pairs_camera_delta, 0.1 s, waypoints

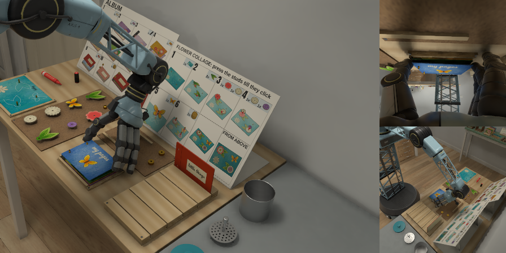R -254 69 1244, -50 86 10, 69 46 -56, 142, tips 0 -84 177, 30 98 175, 0 82 179, -30 96 176. Base. Camera 1666, 10 -80 -59

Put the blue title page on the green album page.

position x=+0 y=+0 z=+0 grip=+4 thumb thumb_x=+0 thumb_y=-2 thumb_z=+0 index index_x=+0 index_y=+0 index_z=+0 middle middle_x=+0 middle_y=+2 middle_z=+0 ring ring_x=+0 ring_y=-1 ring_z=+0 | base forward=-1 left=+0 turn_left=+0.0
